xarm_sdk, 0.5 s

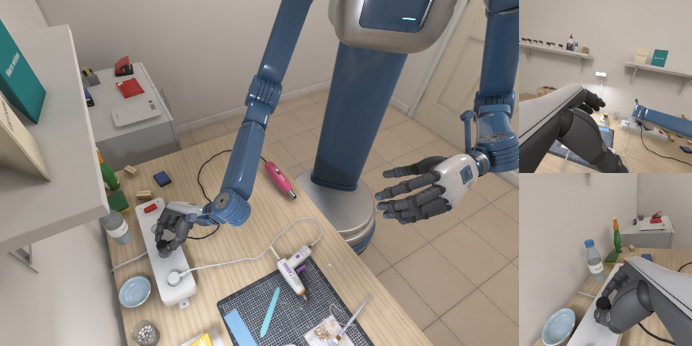R 806 -530 853, 57 -41 -72, -58 -81 0, 17, tips 23 40 176, 22 90 178, 9 65 85, -15 62 77, -32 61 70. L 599 60 1089, 3 -83 -56, -91 21 -35, 136, tips 21 15 175, 30 -148 177, 6 -149 178, -18 -150 173, -40 -147 146. Camera 1132 -123 1628, -65 -19 -73, -28 96 0
right.set_servo_cartesian([805.8, -530.0, 853.3, 179.6, -44.2, -35.2])
right.set_gripper_position(105)
right.move_thumb(22.5, 39.5, 176.4)
right.move_index(21.7, 90.4, 178.3)
right.move_middle(9.4, 65.1, 85.3)
right.move_ring(-14.5, 62.1, 76.8)
right.move_little(-32.0, 61.1, 70.0)
left.set_servo_cartesian([598.9, 59.6, 1089.4, -147.8, -48.4, -128.0])
left.set_gripper_position(850)
left.move_thumb(21.3, 15.4, 175.3)
left.move_index(29.9, -148.4, 177.0)
left.move_middle(5.6, -149.0, 177.9)
left.move_ring(-17.8, -149.9, 172.6)
left.move_little(-39.9, -147.0, 145.9)

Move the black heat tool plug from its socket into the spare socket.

right.set_servo_cartesian([754.5, -582.6, 862.5, 179.5, -44.3, -35.1])
right.set_gripper_position(10)
right.move_thumb(24.4, 60.9, 170.3)
right.move_index(24.9, 70.3, 171.8)
right.move_middle(9.4, 64.0, 87.9)
right.move_ring(-14.4, 61.4, 78.4)
right.move_little(-31.2, 59.5, 71.5)
left.set_servo_cartesian([598.1, 60.0, 1089.6, -147.8, -48.3, -128.1])
